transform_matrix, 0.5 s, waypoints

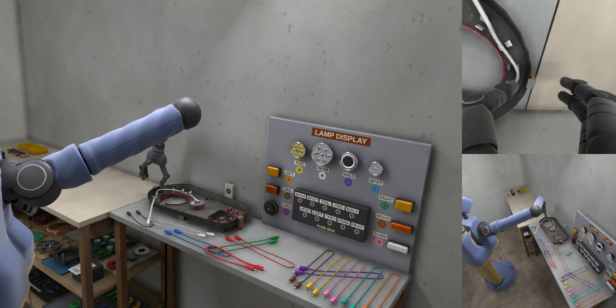R 771 -615 99, 25 14 -96, 55 79 26, 78, tips 0 -51 176, 15 49 178, -15 50 178. Base. Camera -1272 -596 832, 94 -19 -28, -19 -98 4
matrix: -0.798 0.549 0.249 0.771 0.591 0.795 0.140 -0.615 -0.121 0.259 -0.958 0.099; gripper: 0.078; thumb: 0.000 -0.051 0.176; index: 0.015 0.049 0.178; middle: -0.015 0.050 0.178
base: 0.000 0.000 0.000

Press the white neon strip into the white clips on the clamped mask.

matrix: -0.778 0.567 0.270 0.776 0.613 0.780 0.128 -0.618 -0.138 0.265 -0.954 0.102; middle: -0.015 0.049 0.178
